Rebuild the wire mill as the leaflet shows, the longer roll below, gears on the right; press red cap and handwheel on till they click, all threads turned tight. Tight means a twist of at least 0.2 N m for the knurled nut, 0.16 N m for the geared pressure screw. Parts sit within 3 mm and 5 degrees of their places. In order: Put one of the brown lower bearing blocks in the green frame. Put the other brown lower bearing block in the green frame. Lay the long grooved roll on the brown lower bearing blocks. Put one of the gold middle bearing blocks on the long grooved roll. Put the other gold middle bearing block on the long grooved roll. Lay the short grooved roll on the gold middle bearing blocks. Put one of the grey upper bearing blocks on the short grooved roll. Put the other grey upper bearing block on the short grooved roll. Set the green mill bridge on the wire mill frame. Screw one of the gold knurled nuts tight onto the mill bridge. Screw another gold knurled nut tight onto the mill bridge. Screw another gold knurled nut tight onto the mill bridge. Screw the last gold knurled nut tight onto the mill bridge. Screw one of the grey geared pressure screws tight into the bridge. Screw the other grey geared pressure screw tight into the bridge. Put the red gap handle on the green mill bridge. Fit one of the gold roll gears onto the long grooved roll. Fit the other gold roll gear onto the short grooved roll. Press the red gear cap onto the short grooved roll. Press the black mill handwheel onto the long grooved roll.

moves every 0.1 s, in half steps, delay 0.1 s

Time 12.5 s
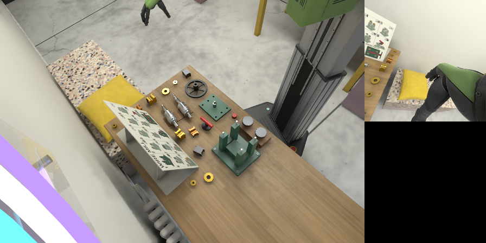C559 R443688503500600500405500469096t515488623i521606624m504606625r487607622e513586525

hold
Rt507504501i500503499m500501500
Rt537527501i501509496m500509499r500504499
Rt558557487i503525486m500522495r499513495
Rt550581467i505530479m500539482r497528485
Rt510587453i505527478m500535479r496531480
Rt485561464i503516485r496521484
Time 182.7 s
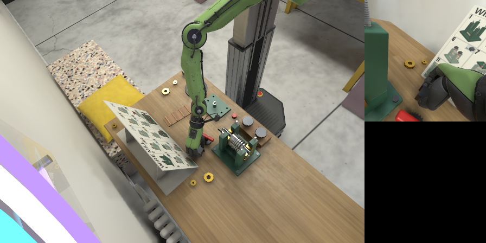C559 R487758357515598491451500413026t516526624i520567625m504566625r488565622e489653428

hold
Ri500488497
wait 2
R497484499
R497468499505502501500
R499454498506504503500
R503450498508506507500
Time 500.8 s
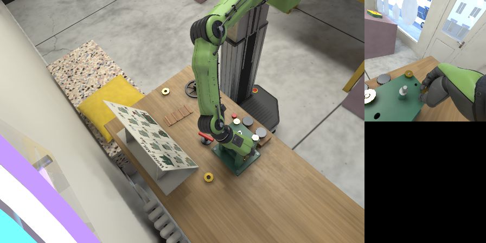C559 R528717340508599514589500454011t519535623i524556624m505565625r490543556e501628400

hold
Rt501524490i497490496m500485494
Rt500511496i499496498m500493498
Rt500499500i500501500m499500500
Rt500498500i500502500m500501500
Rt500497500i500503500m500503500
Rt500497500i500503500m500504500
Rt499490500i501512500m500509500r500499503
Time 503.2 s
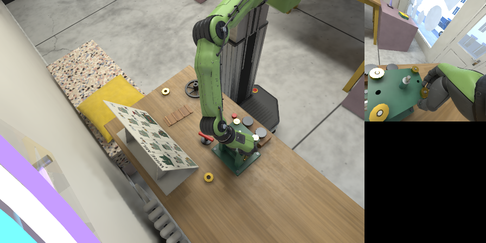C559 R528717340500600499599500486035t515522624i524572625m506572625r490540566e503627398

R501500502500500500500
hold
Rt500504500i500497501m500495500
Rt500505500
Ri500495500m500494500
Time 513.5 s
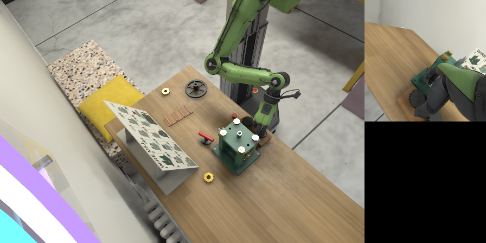C559 R557737372500600500447500415070t515504625i523588625m506589625r490540566e511703438

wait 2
R500510500500496500500t500504499i500496500m500495500
R498522501500490500500
R499530503501486502500t500504500
R499532503501482502500t500507500i500495500m500497500r500500499
R501532502500482500500t500501500i500499500m501500500r501500500
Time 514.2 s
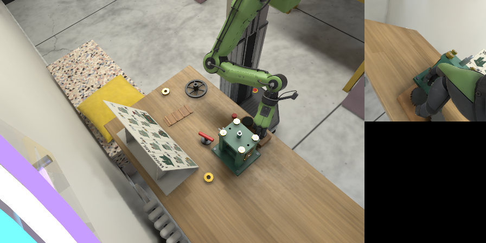C559 R557743372500600500455500411059t515510624i523584625m506584625r490540566e509703440

R501532502500484500500r500500501
R500526500500488500500r500500501
R500516500499492498500i500501500
R501508502499496498500
R501502502500498500500
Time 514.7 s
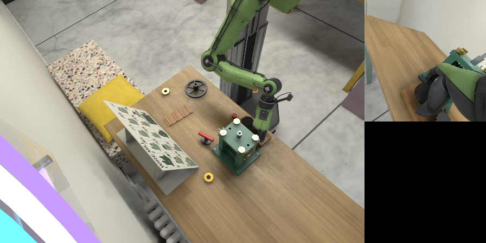C559 R557749372500600500464500407060t515509624i523584625m507584625r490540567e507703443

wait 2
R500500500
Rt500505500i500495500m500496500
Rt500513500i500488500m500488500
Rt500513500i500488500
Rt500506500i500494500
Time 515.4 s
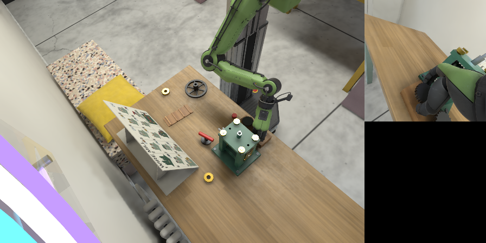C559 R557749372500600500465500406050t515514624i524579625m507580625r490540567e507703443

Ri499500500m499501500r500500499
Rt501512498i499497499m499498499r500500497
Rt502519496i499493499m499495498
Rm500493498r500500497
Rt501519496i499488498m500489497r500500497
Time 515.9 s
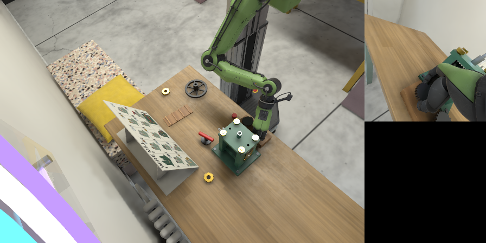C559 R557749372500600500465500406042t515520624i523576625m506576625r490540564e507703443

Ri499487498r500500497
Rr500500497
Rr500500497
hold
Rr500501497
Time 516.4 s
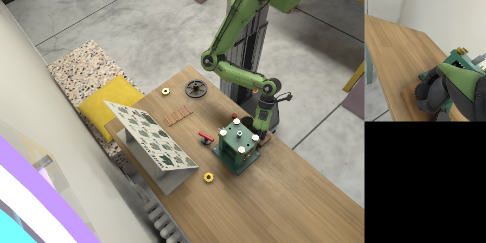C559 R557749372500600500465500406041t515519624i524575625m506575625r490540560e507703443

hold
R500496500500502500500
R500484500500508500500m500491498r500501499
R501468502500516500500
R503446501500528500500
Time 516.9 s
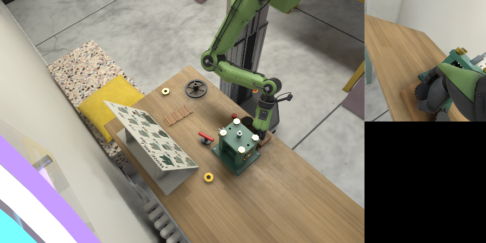C559 R556747372500600500462500407041t515519624i524575625m506575625r490541556e508703443

R504430500499534498500r500501499
R516432495493520495500
R528446493487500489500
R535468489480480486500
R535486484478466485500
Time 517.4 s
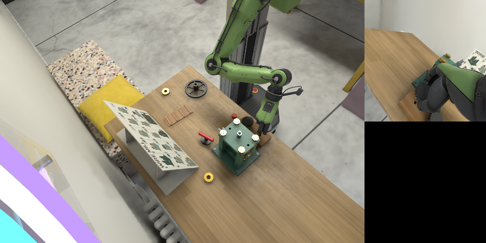C559 R560732371504600495447498415041t515519624i524575625m506575625r490543555e511703437

R528494481477462488500
R522494478476462491500
R516494477477464492500
R511494475480464493500
R506492474481464495500
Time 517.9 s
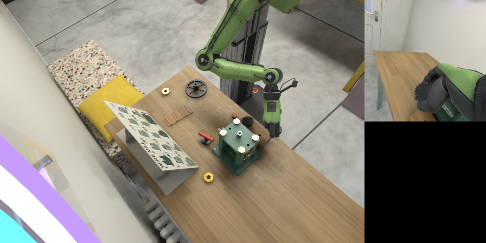C559 R567730365519596478476483404041t515519624i524575625m506575625r490543555e500696438

R503490473482462497500
R503490473484462496500
R506490474486462496500
R507488475489462497500
R508484477491462496500
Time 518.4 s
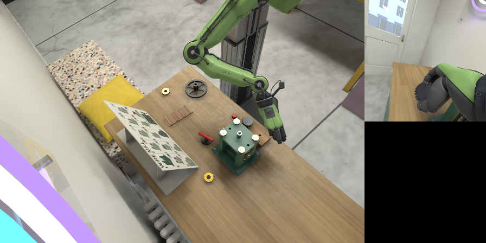C559 R569728358531591473508469405041t515519624i524575625m506575625r490543555e489679432

R507482480492462498500
R507480480492462498500
R505478481494462497500
R503474482495464496500
R500472484496464498500
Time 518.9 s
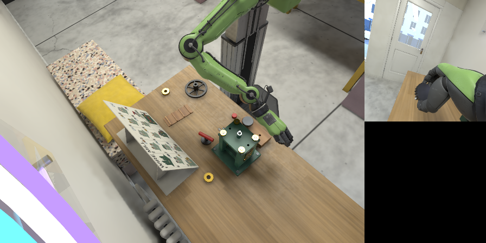C559 R571723352542588478540461417041t515519624i524575625m506575625r490543555e486662422

R494470485496462498500
R490466487497462499500
R488464491498464501500
R490470494498474501500
R493478500500482500500
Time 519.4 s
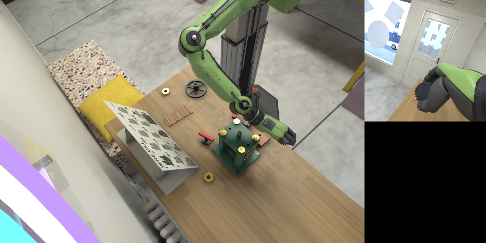C559 R569715349548587492565458436041t515519624i524575625m506575625r490543555e487648414

R497488502
hold
R500498500500500500500
hold
hold
B500500504
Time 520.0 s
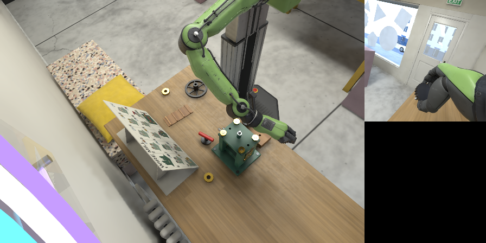C559 R568712349548587496570459441041t515519624i524575625m506575625r490543555e488644412

B500500509
B500500509
B495500504
B482500500
B468500499
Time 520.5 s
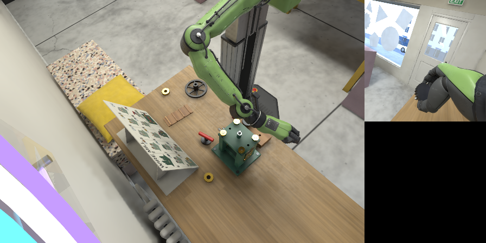C559 R571712349548588497571459443041t515519624i524575625m506575625r490543555e490644411

B462500499
Rt500520496m501491498 B466500499
B480500500
hold
hold
